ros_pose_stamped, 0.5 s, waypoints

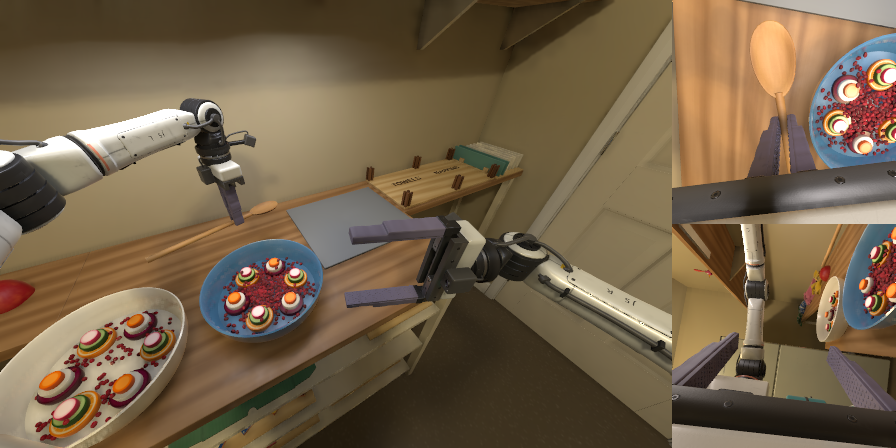R 369 50 1084, -39 92 2, -1 2 -100, 128. L 563 412 973, -1 -1 -100, -49 -87 1, 11. Base. Head 15 38. Camera 154 22 1338, 76 20 -61, 26 -97 0
right_pose: {position: {x: 0.3690, y: 0.0497, z: 1.0841}, orientation: {x: -0.687, y: -0.137, z: 0.141, w: 0.700}}
right_gripper: {position: 0.1278}
left_pose: {position: {x: 0.5626, y: 0.4120, z: 0.9734}, orientation: {x: 0.967, y: -0.253, z: -0.004, w: 0.007}}
left_gripper: {position: 0.0113}
base: {forward: 0.0000, left: 0.0000, turn_left: 0.000}
head: {pan: 0.259, tilt: 0.660}

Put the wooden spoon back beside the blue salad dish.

right_pose: {position: {x: 0.3690, y: 0.0495, z: 1.0841}, orientation: {x: -0.687, y: -0.137, z: 0.141, w: 0.700}}
left_pose: {position: {x: 0.5951, y: 0.4109, z: 0.9259}, orientation: {x: 0.924, y: -0.383, z: 0.001, w: 0.000}}
left_gripper: {position: 0.0000}
head: {pan: 0.257, tilt: 0.660}
